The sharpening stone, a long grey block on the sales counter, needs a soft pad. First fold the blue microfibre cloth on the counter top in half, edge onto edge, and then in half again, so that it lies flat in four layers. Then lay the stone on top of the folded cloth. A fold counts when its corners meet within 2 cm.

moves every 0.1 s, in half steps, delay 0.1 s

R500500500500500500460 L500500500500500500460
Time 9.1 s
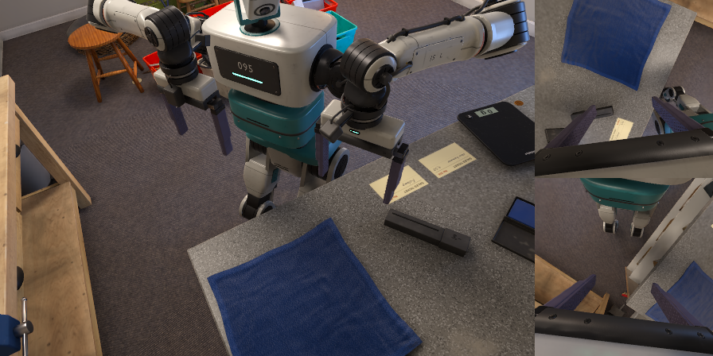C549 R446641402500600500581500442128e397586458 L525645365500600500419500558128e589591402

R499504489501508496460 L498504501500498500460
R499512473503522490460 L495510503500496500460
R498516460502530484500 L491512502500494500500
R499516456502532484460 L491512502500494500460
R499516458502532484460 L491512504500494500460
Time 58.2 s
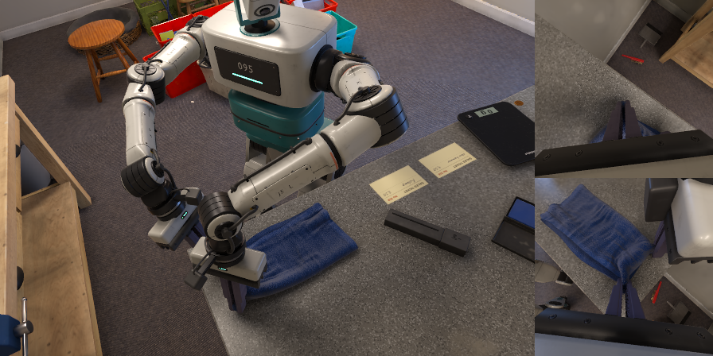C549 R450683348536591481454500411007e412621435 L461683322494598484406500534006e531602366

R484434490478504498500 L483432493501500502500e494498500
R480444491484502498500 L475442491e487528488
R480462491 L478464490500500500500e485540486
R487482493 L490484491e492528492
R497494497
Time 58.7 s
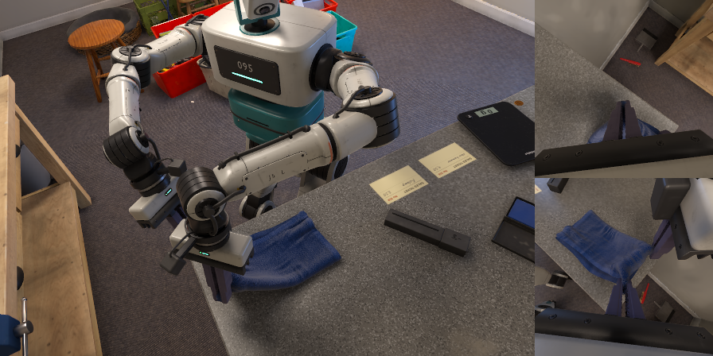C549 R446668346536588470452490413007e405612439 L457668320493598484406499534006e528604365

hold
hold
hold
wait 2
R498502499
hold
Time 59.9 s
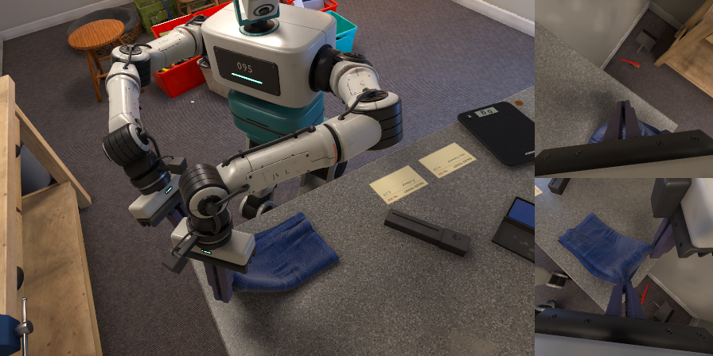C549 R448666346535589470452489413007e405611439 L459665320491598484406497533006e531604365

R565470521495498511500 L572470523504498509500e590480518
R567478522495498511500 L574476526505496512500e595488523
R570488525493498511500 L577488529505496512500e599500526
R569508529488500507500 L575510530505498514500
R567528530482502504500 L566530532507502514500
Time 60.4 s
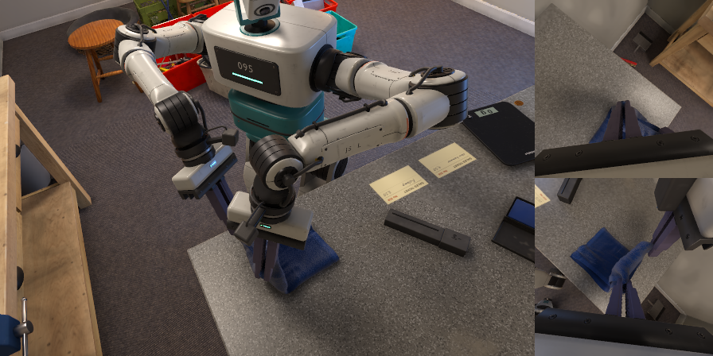C549 R467660353526590464455479413007e411601441 L480660328481597486406485531006e556600371

R557542527481504501500 L555542527507502514500
R547546525484502500500 L548546523507502514500
R538544520490500497500 L538544520505502512500
R529540516 L529542516502500509500
R525540515499500498500e519496497 L526542513500500506500
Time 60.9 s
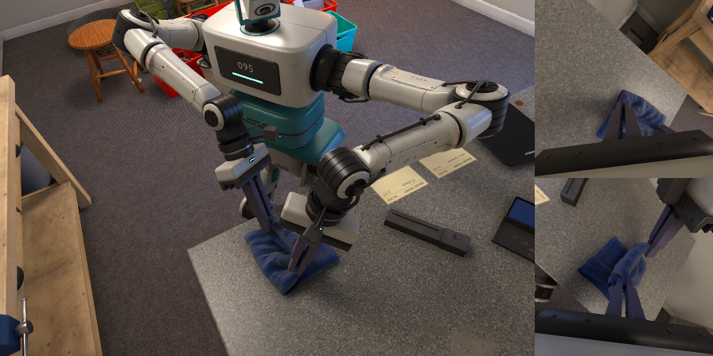C549 R480671360525584452453468418007e412594444 L493671335468594491409472531006e578614378

R523540514497500497500 L524542511502500507500
R520536511 L520538509502500507500
R514532508499500498500 L516532508501500504500
R507518504 L509520504
R501506502
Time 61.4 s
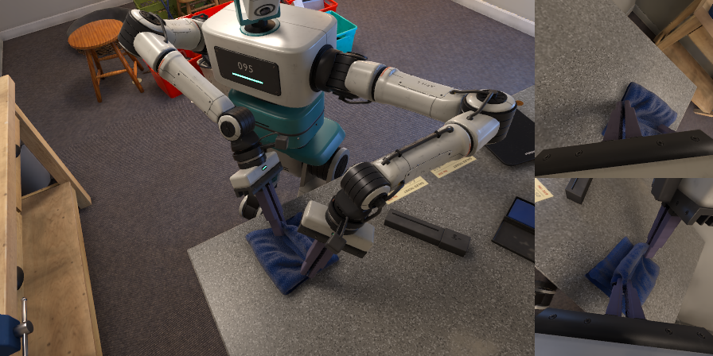C549 R486681363527583451452467418007e417594442 L499682338463592492411467531006e587623383

hold
hold
R500500500499500502527 L501500498499500502528
hold
R500500500500500500500
L500500500
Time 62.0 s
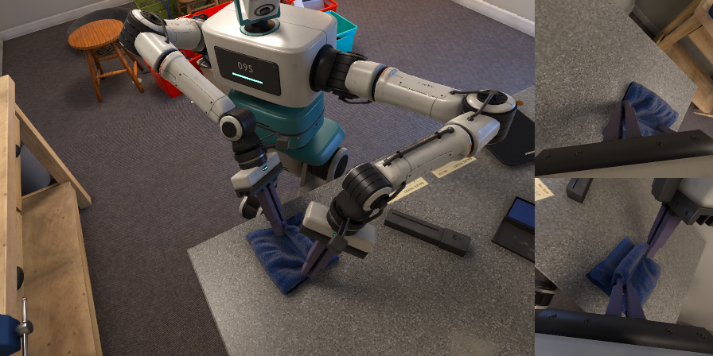C549 R486681363527583451453467418007e418594442 L499682337462592492411466531006e588624383

hold
hold
R500496500 L500496500
R497482505 L504480501
R493464513 L510462503
R489448520 L514446504
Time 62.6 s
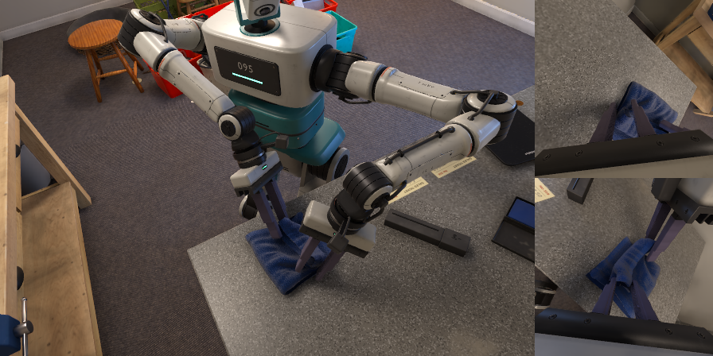C549 R486681363527583451452467418034e417593443 L499681337462592492411466531034e588624384

R486438521 L519438505
R481444524 L533444509502494499500
R479456525 L546458514505486495500
R484472521 L548474515508478494500
R489486511 L540490513508472494500
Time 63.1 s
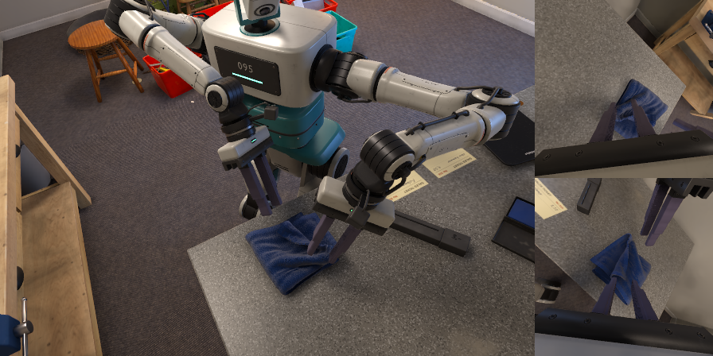C549 R481665369527583451452467418034e410586450 L507665340463593491409467525034e591625387

L523498506505480495500
hold
R500500500
Le499494502
hold
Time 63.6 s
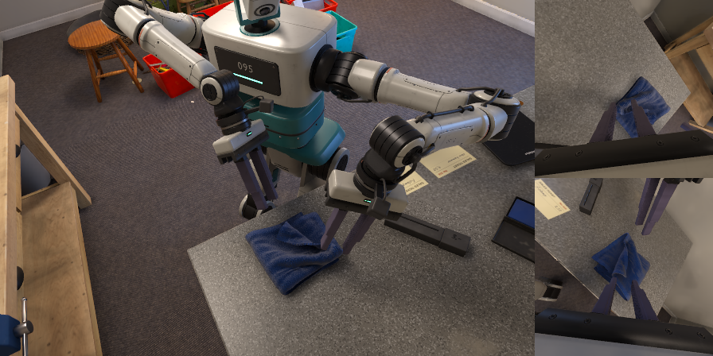C549 R480663371527583451452467418034e408585452 L512664341468594490406469511034e592627388

Re501500498 Le503488505
hold
Le502484507
hold
Le504484507
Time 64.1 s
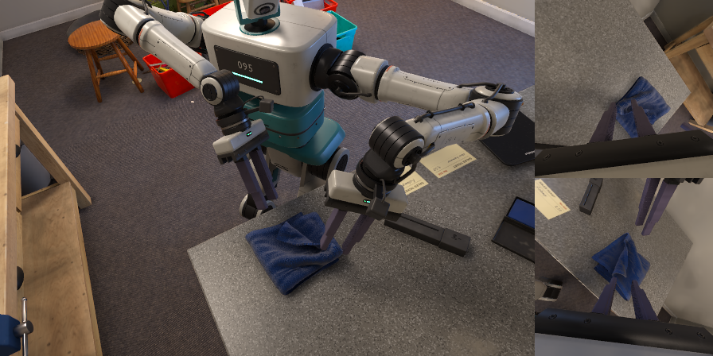C549 R480663371527583451452467418034e408585452 L512664341468594490406469512034e593624389

Le502476507
Le502470509
Le503462513
R498498501 L512498503501494498532e507478514
R494494507 L532496511505482497500e514510516
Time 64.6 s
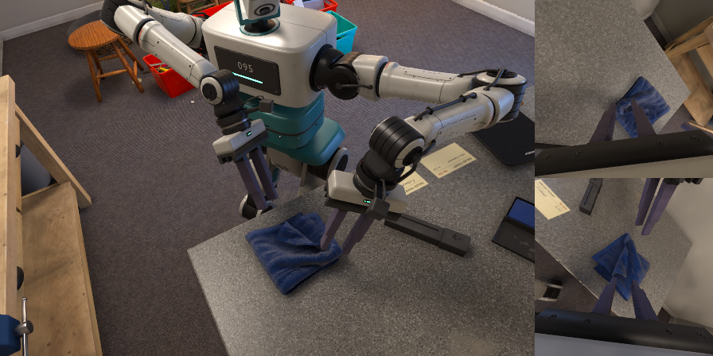C549 R480663371527583451452467418034e408585452 L512664341468594490406469511034e593617391

R492492508 L545494516507472496500e519508524
R489492510 L553494518508468492500
R487490511 L559494520508466492500
R484488512 L561494520508466492500
R486490515 L559494520508466492500
